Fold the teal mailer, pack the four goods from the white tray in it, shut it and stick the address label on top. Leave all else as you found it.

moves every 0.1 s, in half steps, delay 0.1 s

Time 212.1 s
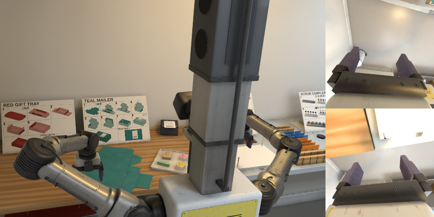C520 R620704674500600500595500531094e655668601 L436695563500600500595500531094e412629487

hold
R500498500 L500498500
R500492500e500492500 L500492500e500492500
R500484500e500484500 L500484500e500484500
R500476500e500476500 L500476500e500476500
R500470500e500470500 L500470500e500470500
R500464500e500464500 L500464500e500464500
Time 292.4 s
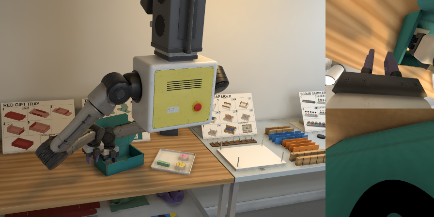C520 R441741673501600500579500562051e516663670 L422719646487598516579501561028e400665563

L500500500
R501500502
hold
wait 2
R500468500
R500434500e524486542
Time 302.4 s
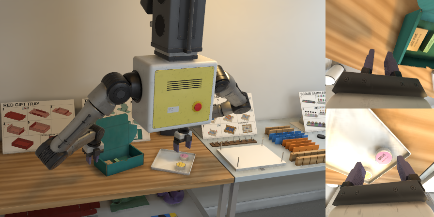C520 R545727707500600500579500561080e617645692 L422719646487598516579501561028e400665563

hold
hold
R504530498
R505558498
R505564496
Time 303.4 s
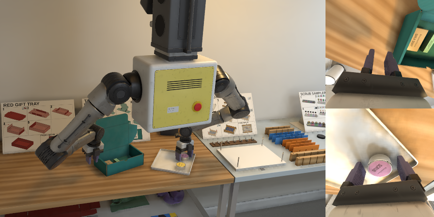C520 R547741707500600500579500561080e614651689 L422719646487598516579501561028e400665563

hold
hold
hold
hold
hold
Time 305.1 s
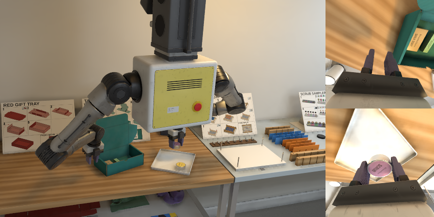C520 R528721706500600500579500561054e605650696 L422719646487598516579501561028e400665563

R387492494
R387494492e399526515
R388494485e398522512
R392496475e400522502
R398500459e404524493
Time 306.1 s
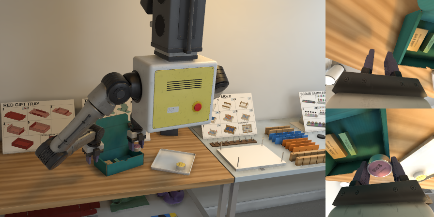C520 R475720688500600500579500561054e558662695 L422719646487598516579501561028e400665563

R476502480
R493500494
hold
hold
R500526500
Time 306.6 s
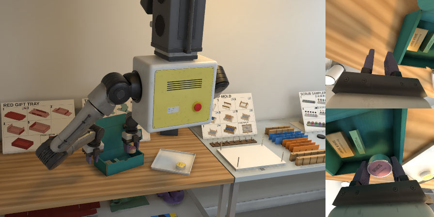C520 R470720684500600500579500561054e551663692 L422719646487598516579501561028e400665563

R500556500
R501570497
R500568500
R502562499
R500548500501500502511
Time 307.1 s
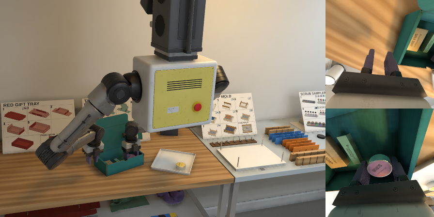C520 R471737684500600500579500561054e549668686 L422719646487598516579501561028e400665563

R500526500
hold
hold
hold
hold
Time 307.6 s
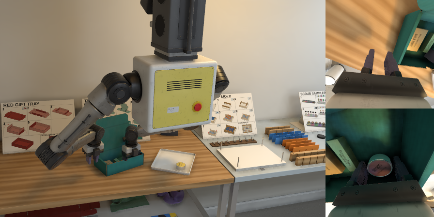C520 R470741684500600500579500561065e548669685 L422719646487598516579501561028e400665563

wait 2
R500468500e503488516
R500434500
R502408505
R513400509499498498506
R544430533499496498500
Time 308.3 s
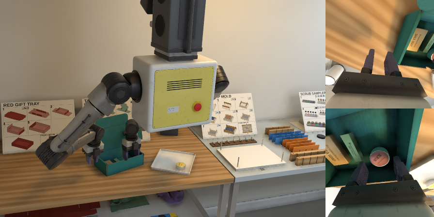C520 R471725685499600500579500562065e552664691 L422719646487598516579501561028e400665563

R573468559500494500515e573472539
R592498570499492498500e586474535
R594506567500490500500e589476525
R600512540500486500500
R607514508500480500500
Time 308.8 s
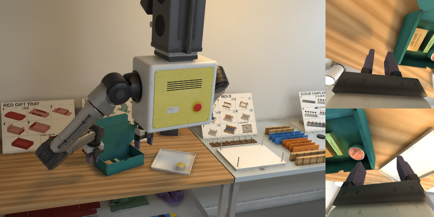C520 R489719699500600500575500566080e570659699 L422719646487598516579501561028e400666563

R607516475500476500500
R605516454500474500500
R603516446499472498500
R602516445499472498500
R599514446500472500500e581472480
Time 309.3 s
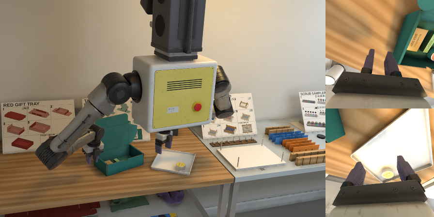C520 R521724691500600500555500583080e602653695 L422719646487598516579501561028e400665563

R595514448500474500500e577470480
R578512458500478500500e560476482
R558510467500484500500
R530504484
R509500496499498498500
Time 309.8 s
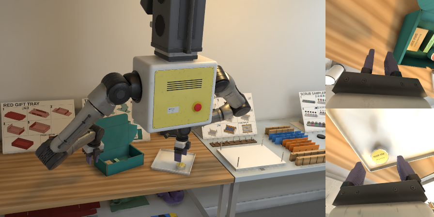C520 R542727679500600501538500593080e616647690 L422719646487598516579501561028e400666563

hold
hold
R503518501500490500500
R504536500500478500500
R504546498500478500500
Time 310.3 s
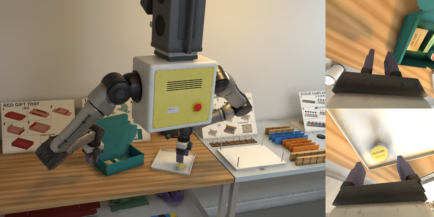C520 R543729679500600500532500595080e615648690 L422719646487598516579501561028e400666563

R502546499500482500500
R503542501500488500500
R501534502
R500520500
hold
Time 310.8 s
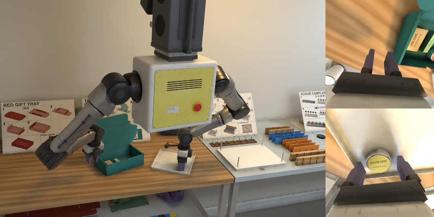C520 R543740679500600500521500598080e612652689 L422719646487598516579501561028e400666563

hold
R500498500500500500466
hold
hold
hold
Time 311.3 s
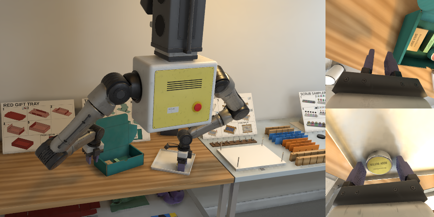C520 R543741679500600500521500598073e613652689 L422719646487598516579501561028e400666563

hold
hold
hold
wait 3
R500474500
R497444503500502500500
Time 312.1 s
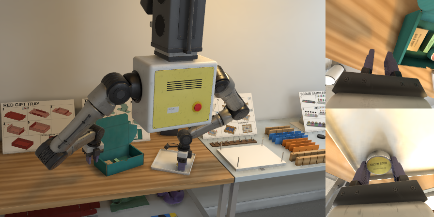C520 R543740679500600500521500598054e613651689 L422719646487598516579501561028e400666563

R482420515500508500500
R459414525500514500500e488474527
R430438543500524500500e456494533
R408468558500534500500
R394486562500538500500
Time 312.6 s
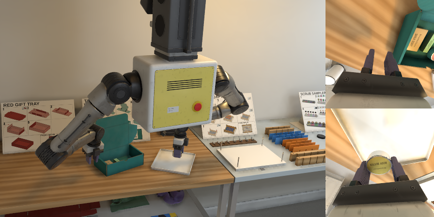C520 R532722687500600500535500594054e606649696 L423719646487598516579501561028e400666563

R395492563500538500500
R396492565500540500500
R395492563501540502500
R392494558501538502500e398512513
R391496545500534500500
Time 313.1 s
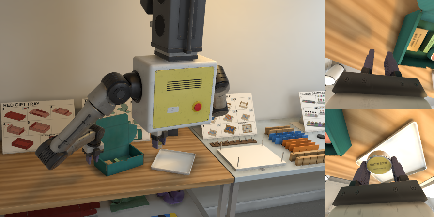C520 R506720702500600500564500577054e585654700 L422719646487598516579501561028e400665563

R386496515502526499500
R385500480503516501500
R393504454
R403506441500502500500
R420506446
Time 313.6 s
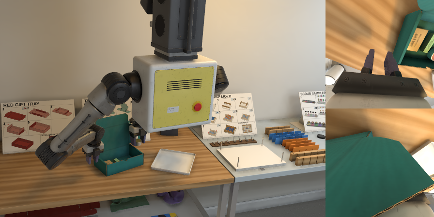C520 R473720702500600500579500562054e551659696 L422719646487598516579501561028e400665563

R442504460e445502481
R471502480
hold
hold
hold
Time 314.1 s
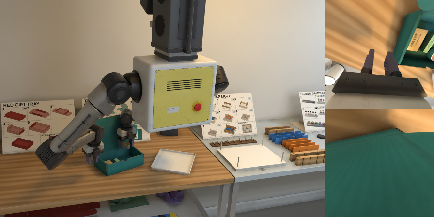C520 R463720695500600500579500561054e543659693 L422719646487598516579501561028e400665563

R500518500 L518500516510500507500
R500538500 L538498531520500515500
R502552499 L555498543527500521500
R500552500 L557504547530500522500
R501552502 L545528536523500516500e543534518
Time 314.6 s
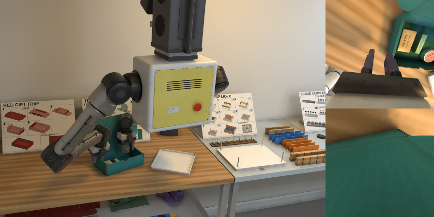C520 R463729694501600500579500561054e541662689 L431719653475592531579500562028e409673566

R500552500 L527554521514500511500e533524509
R497542499 L509556509507500506500
R500532500501500502511 L503546501503500501478
R500518500 L499526498
hold
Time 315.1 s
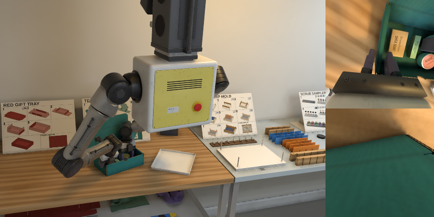C520 R463740695500600500579500562054e538665686 L436730658469587539579500562028e414677567

L500500500
hold
hold
hold
hold
R501468502
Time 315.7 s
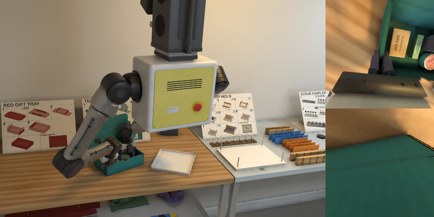C520 R463741694500600500579500561065e538665685 L436731657469587539579500562010e415677567

R501432502500498500497e519480531
R504406505e528470542
R515398509499496503500
R548420524499486512500
R580450540501476522460
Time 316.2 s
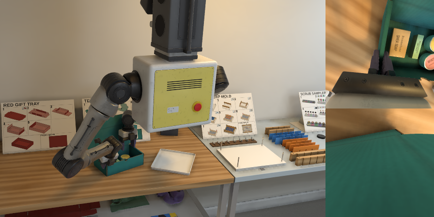C520 R467718697495600500575503566062e550659696 L436731657469587540579500562009e415677567

R598474550501470526460
R595482553496466524460
R570484556482458515465
R536482560471450504465
R507482563464448499500
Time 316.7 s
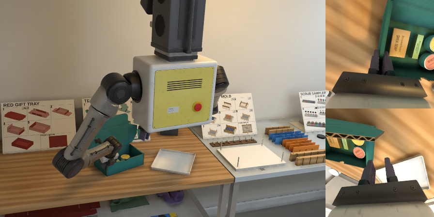C520 R487712712481597484545523586017e575652704 L436731657469587540579500562009e415677567

R491484561464452494500
R469486562473462493500
R449490563482474495500
R443494539490486498500
R445498505
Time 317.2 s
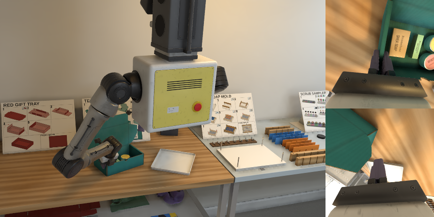C520 R478709727494590458520543588000e549645706 L436731658469587540579500561009e415677567

R463502491
R484502494
R499500498502500499500
R500500500
R500502500
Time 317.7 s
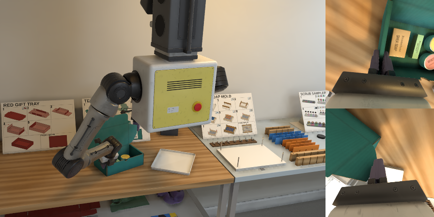C520 R474709726495591458520542589000e543645705 L436731657469587540579500562009e415677567

R510502489
R526502470501502502500e553508511
R533504461501508506500
R529504458500516513500
R521504455502522519500
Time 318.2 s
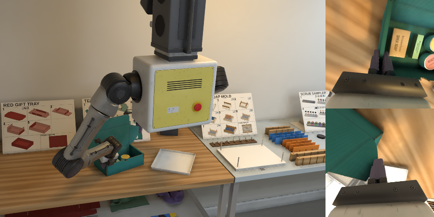C520 R479710720490591459522542588000e553646706 L436731657469587540579500561009e414677567

R512504455505526520500
R500504456507530521500
R492504458510530522500
R484502461515528519500
R478502466518528516500
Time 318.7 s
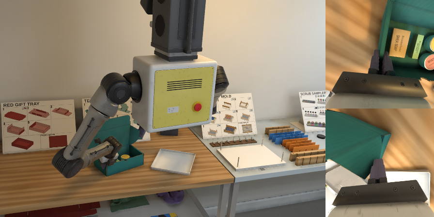C520 R479711707461589476538540584000e576655701 L436731657469587539579500561009e414677567

R470500472520530515500
R465498476521528512500
R459496482521528508500
R457496489524528504500
R456498496527528501500
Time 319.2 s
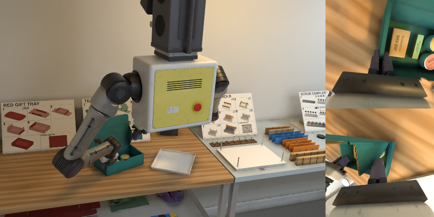C520 R470710702450586506557527578000e574662695 L436731657469587539578500562009e415677567

R455500503525528497500
R454502510524528495500
R459504516523526492500
R463506521518520492500
R467508524510512493500
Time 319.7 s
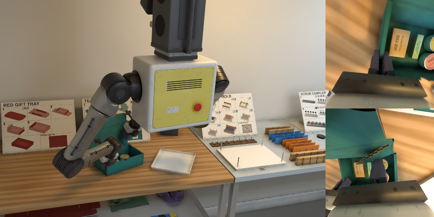C520 R459711704459584535575509565000e559668689 L436731657469587539578500563009e415677567

R480506518505506496500
R493502510
R500500504
hold
hold
R515498489495494502500
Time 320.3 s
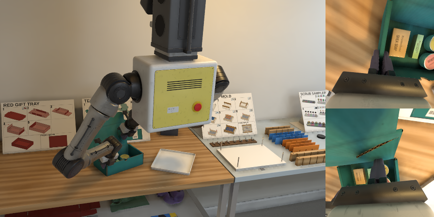C520 R456711707461584538577507564000e556668688 L436731657469587539578500563009e415677567

R534496473488486508500 L500500500500502500516
R552498470490486507500e566498509
R559500475495492502500
R559502489
R560506501499500498510
